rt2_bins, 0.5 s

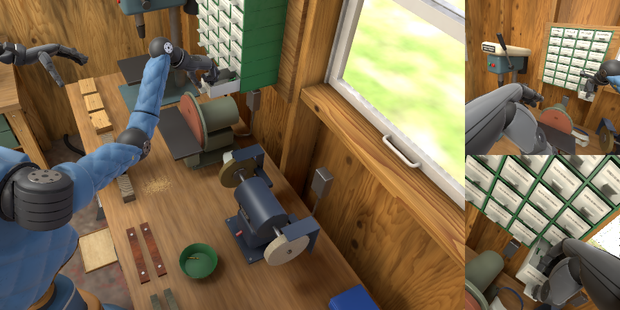R 698 -321 448, 14 -14 -98, 69 -69 20, 25, tips 17 26 123, 25 68 125, 6 67 125, -13 40 66. L 519 57 514, 5 -75 -66, -98 8 -16, 96, tips 17 13 122, 29 -106 124, 6 -107 125, -18 -107 121. Camera -296 -744 1239, 65 21 -73, 33 -94 3

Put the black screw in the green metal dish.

0 128 128 126 128 128 128 208 128 130 128 128 127 128 128 125 128 128 128 128 128 128 128 128 128 128 0 128 128 128 128 128 128 128 128 128 128 128 128
